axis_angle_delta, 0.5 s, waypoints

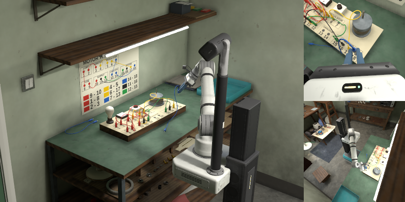R 581 -489 164, 50 39 -77, 62 -79 0, 12. Base. Camera -1007 1899 1337, 56 -73 -40, -79 -61 1

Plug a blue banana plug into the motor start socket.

position: 0.4 0.0 -6.8; rotation: 0.43 -0.90 0.05 0.4; gripper: 0.0
base: 0.0 0.0 0.0
